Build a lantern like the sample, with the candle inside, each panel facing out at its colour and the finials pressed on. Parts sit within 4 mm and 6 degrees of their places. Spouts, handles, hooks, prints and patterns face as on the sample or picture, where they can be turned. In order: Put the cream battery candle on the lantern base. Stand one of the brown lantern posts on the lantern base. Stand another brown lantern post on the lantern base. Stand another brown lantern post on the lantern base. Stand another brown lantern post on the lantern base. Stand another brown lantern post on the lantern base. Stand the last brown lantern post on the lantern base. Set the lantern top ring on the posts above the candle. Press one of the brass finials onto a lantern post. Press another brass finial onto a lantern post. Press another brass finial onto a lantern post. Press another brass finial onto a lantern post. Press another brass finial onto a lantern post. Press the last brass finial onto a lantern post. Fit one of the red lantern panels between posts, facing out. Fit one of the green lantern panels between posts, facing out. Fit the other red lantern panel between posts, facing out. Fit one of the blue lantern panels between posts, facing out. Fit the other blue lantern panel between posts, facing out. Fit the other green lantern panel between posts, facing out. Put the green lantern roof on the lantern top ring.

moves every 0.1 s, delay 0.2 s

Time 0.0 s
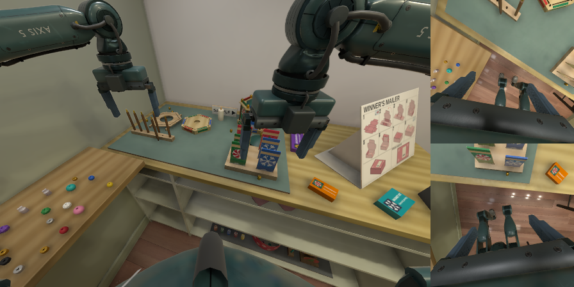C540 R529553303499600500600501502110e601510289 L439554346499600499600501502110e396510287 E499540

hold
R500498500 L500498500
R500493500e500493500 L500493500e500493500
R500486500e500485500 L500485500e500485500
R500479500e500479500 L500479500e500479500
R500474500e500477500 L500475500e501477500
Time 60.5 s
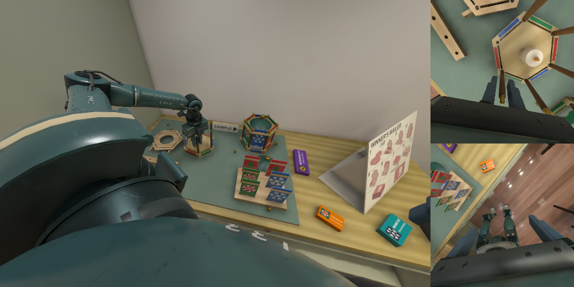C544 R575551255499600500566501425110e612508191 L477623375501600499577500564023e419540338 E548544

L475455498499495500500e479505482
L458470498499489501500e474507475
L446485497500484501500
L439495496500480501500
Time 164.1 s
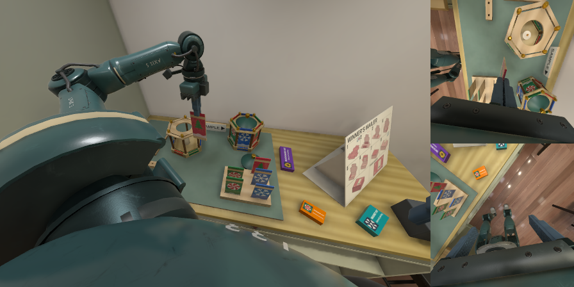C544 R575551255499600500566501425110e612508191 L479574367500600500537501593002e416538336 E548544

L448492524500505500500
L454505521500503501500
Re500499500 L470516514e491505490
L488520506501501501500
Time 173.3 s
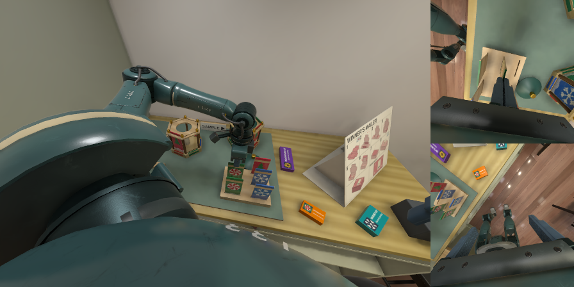C544 R575552255499600500566501425110e612509191 L518609334499600500519500598002e447541351 E548544

L469465529500485501500
L464471534500482501500
L462473536500482501500
L462475536500482500500
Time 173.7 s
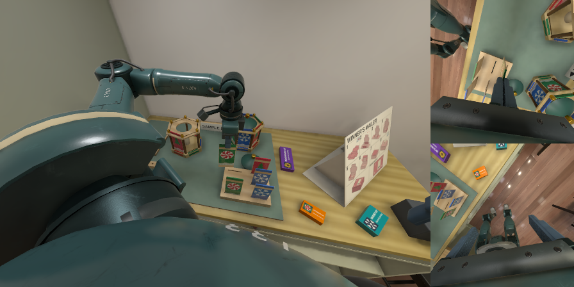C544 R575552255499600500566501425110e612509191 L508592344500600499502501600002e435537347 E548544

L462475536500481500500
L461475535500481501500
L462475535501481501500
L462476536501481501500
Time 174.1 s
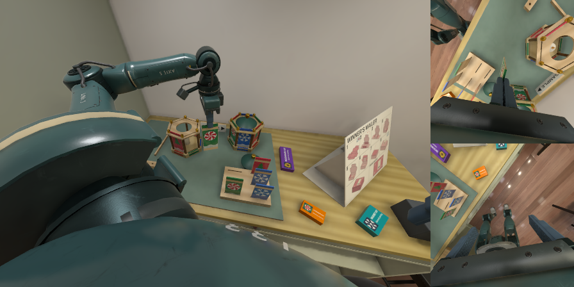C544 R575552255499600500566501425110e612509191 L492581359500600499475501597002e422538340 E548544

L462479536500482501500
L463487535500487501500
L467496531500492500500
L479507519501496500500
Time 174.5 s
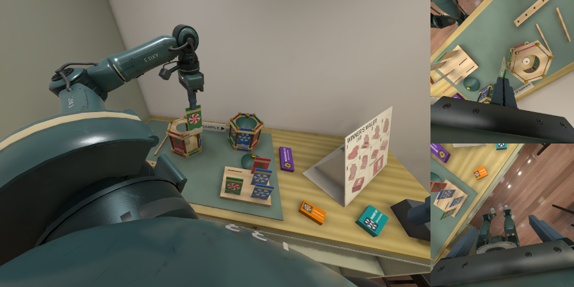C544 R575552255499600500566501425110e612509191 L475572374500600499450501587002e416538336 E548544

L491514508
L499511501
L501505500
hold
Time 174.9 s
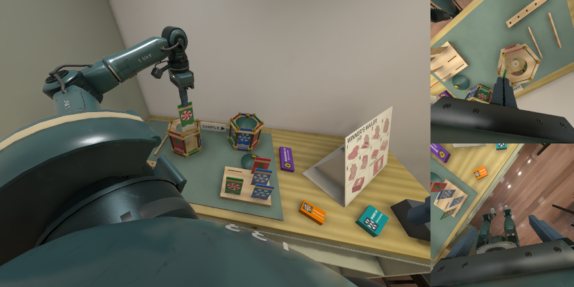C544 R575552255499600500566501425110e612509191 L468575381500600499446500584002e414539334 E548544

hold
L500503500
L500507499500500499500
L500510499
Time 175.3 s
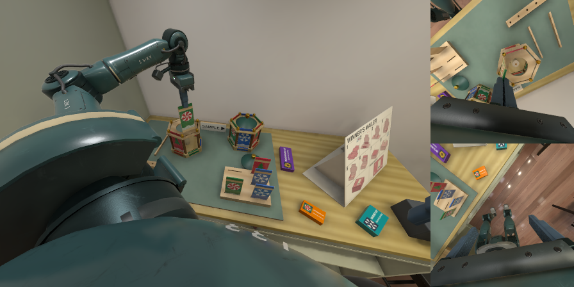C544 R575552255499600500566501425110e612509191 L468576381500600500446500584002e414539334 E548544

L500511500
L500510500
L500509500
L500506500
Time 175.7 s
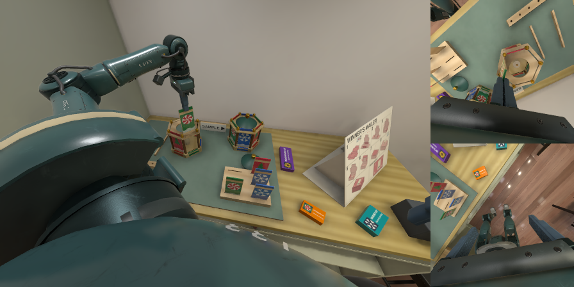C544 R575552255499600500566501425110e612509191 L468580381501600499446501584002e413539333 E548544

hold
hold
hold
L500510500
L500523500
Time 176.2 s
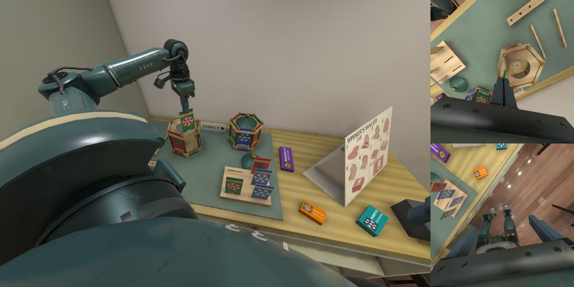C544 R575552255499600500566501425110e612509191 L468582381501600499446501584002e412539333 E548544

L500536500
L501542500500499501500
L501542500
L501536500
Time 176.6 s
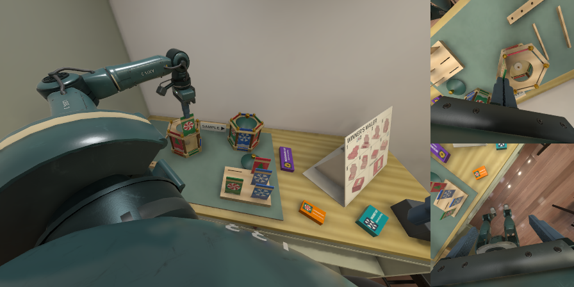C544 R575552255499600500566501425110e612509191 L468591381500600499446501584002e412539332 E548544

L500526500
L500516500
L500508500
hold
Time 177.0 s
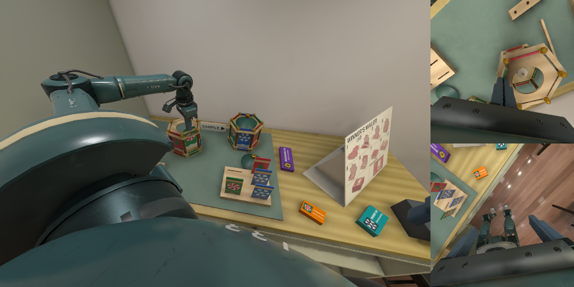C544 R575552255499600500566501425110e612509191 L468606380500600499445501583002e413540333 E548544

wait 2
L500500500
L499501500
L499503499500500499500
L499504499
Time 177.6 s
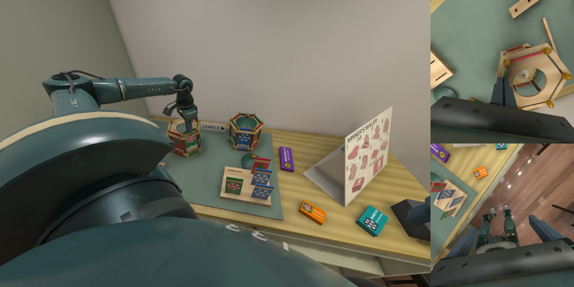C544 R575552255499600500566501425110e612509191 L468608380500600499445501583002e413540333 E548544

L500505500
L500505500
L500505500
L500505500
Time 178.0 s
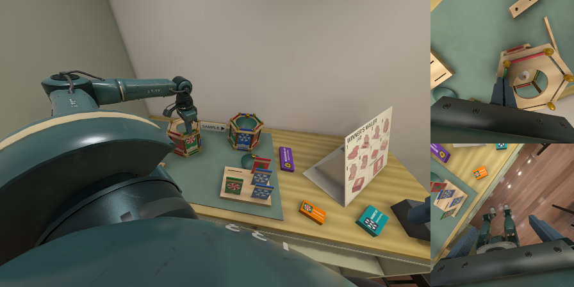C544 R575552255499600500566501425110e612509191 L468610380501600499445501583002e413540333 E548544

L500504500
hold
hold
L500501500500500500513
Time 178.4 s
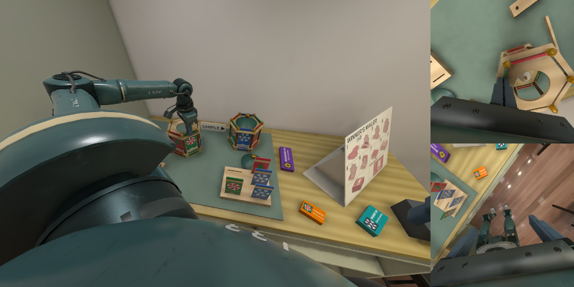C544 R575552255499600500566501425110e612509191 L468611380501600499445501583002e413540333 E548544

hold
hold
hold
hold
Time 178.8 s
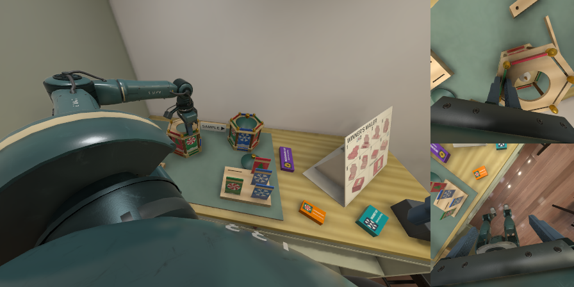C544 R575552255499600500566501425110e612509191 L468612380501600499445501583015e413540333 E548544

hold
L500494500500500500510
L500483499
L511476494500502500500
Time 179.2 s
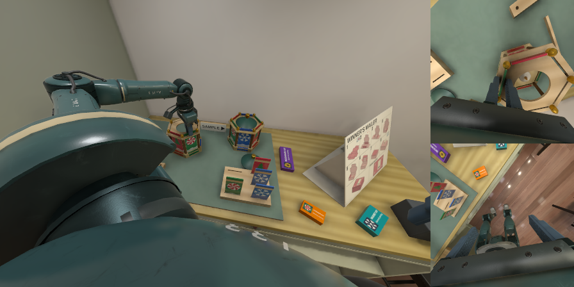C544 R575552255499600500566501425110e612509191 L468612380500600499445501583015e413540333 E548544

L530475486500506500500
L546481479500511500500
L553489476500514500500
L556496474500516500500
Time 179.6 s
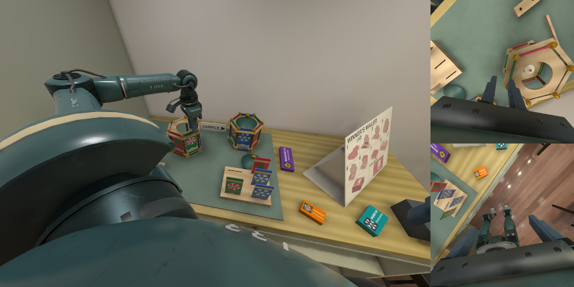C544 R575552255499600500566501425110e612509191 L476602376501600499450501587025e414540334 E548544

L556500474499517500500
L555501474499518499500
L555501473500518499500e540499520
L555500473500517499500
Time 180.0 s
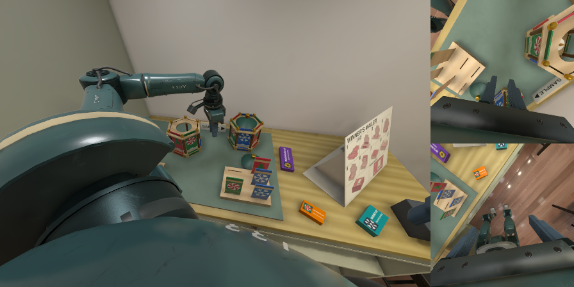C544 R575552255499600500566501425110e612509191 L499600366500600499472501596025e426541343 E548544

L556499473500518500500
L555501473500518500500
L555502473500517499500
L552506475499514499500
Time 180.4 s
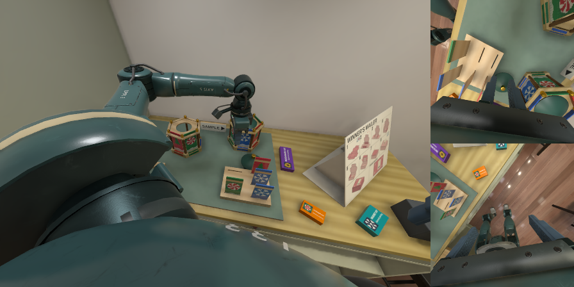C544 R575551255499600500566501425110e612509191 L523600354500600499498501600025e445541350 E548544

L549512476499511499500
L536518482500507499500
L519521491
L506516498
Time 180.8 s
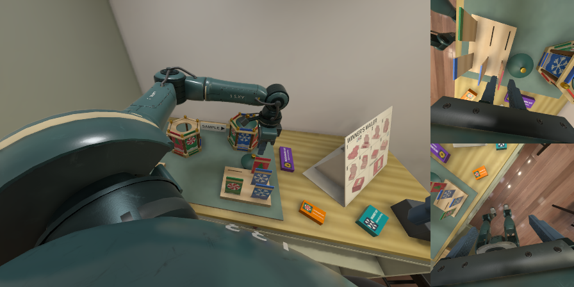C544 R575551255499600500566501425110e612509191 L544604344500600499518501598025e467543352 E548544

L500508500
L500502500500500500500
hold
hold
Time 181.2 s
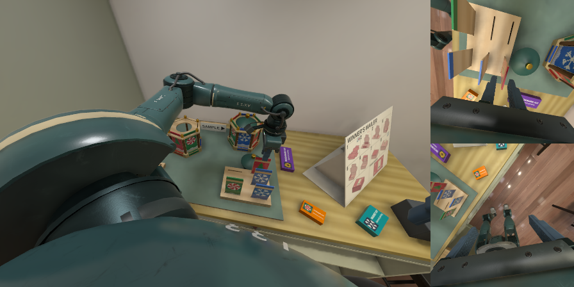C544 R575551255499600500566501425110e612509191 L547609343501600499519501598025e473546352 E548544

L500506501501500501500
L501512501e506502499
L501514500e505502499
L500510501
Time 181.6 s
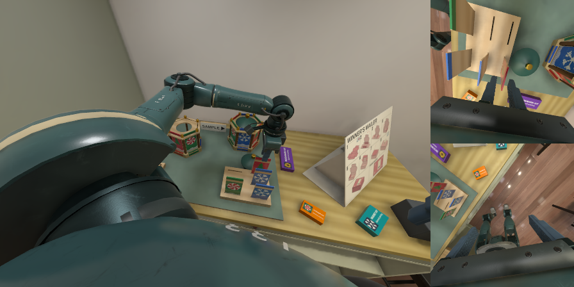C544 R575552255499600500566501425110e612509191 L547612343499600500519500598025e474547352 E548544

L499506501
hold
L500500500
L500500499500500500475
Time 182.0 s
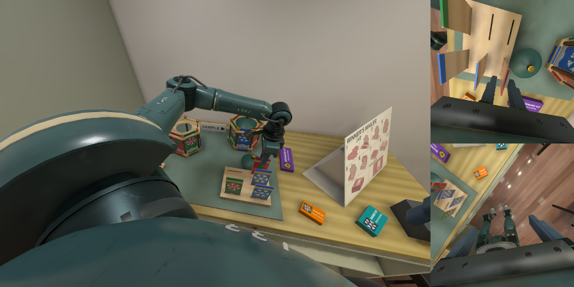C544 R575552255499600500566501425110e612509191 L547615343500600500519500598025e474548352 E548544

hold
L500500500
hold
hold
hold
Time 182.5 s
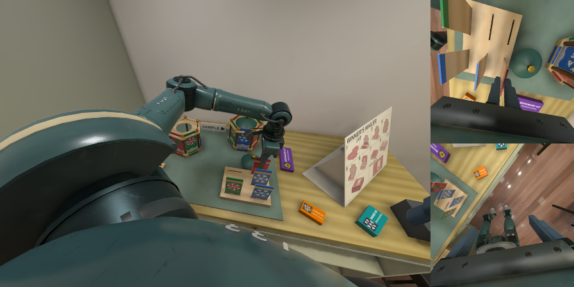C544 R575552255499600500566501425110e612509191 L547615343500600500519500598005e474548352 E548544

hold
hold
L500488500
L499474501500499500500
L491461508500495500500
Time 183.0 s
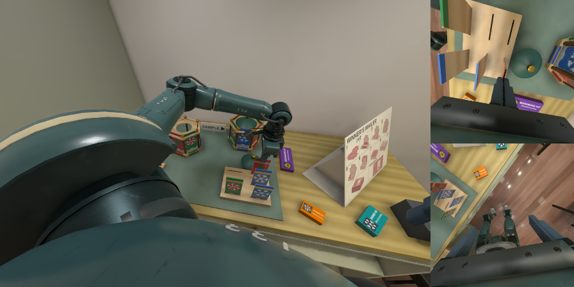C544 R575552255499600500566501425110e612509191 L547615343499600500519500598002e474548352 E548544

L481456516500488501500
L470462526500475500500
L463471531500464500500
L460478534500457500500
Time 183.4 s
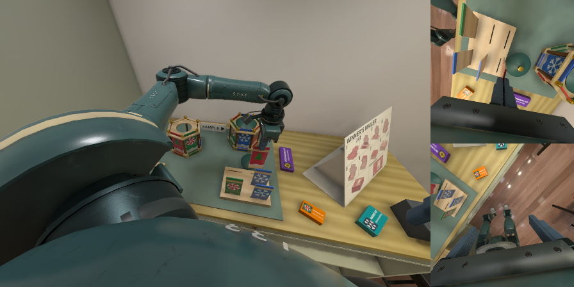C544 R575552255499600500566501425110e612509191 L542599348499600500506500600002e469542352 E548544

L460481534500455500500
L461482533500455500500
L461482532500455500500
L461483533500455501500
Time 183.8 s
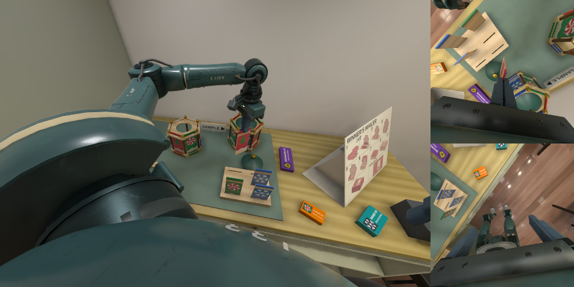C544 R575552255499600500566501425110e612509191 L525589362500600500446500584002e453539352 E548544

L460483534500455501500
L461482533500455500500e478493492
L461482532500455500500
L461482532500455500500
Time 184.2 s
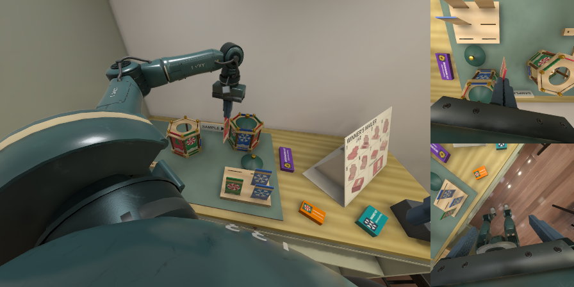C544 R575552255499600500566501425110e612509191 L506581377500600500403500525002e439536348 E548544

L461483532501455501500
L461483532501456501500
L461483532500456501500
L459484533500455500500
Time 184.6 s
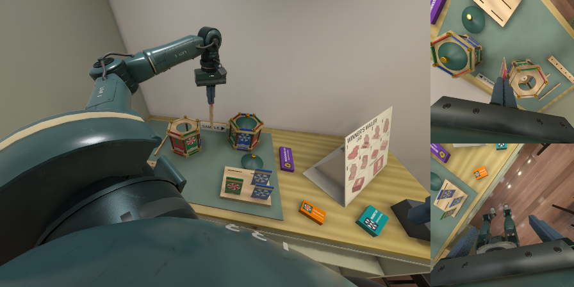C544 R575551255499600500566501425110e612509191 L492574389500600500405500468002e434535346 E548544

L460487534500458500500
L460497533500466501500
L464509530500478501500
L477518520501489501500
